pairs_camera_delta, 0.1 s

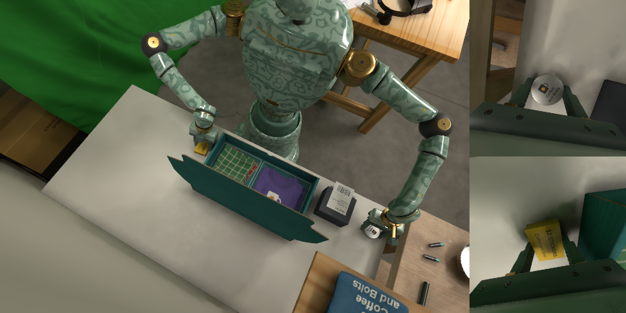R -138 -48 1177, -12 55 83, 93 35 -10, 54. L 535 292 1046, -9 57 82, -88 -42 20, 59. Base. Camera 1864, 2 -39 -92

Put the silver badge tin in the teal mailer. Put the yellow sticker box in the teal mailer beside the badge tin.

R: position x=+1 y=-2 z=-3 rotation rx=+0.1 ry=-0.1 rz=+0.1 grip=-2 | L: position x=+0 y=-3 z=-6 grip=-1 | base forward=+0 left=+0 turn_left=+0.0
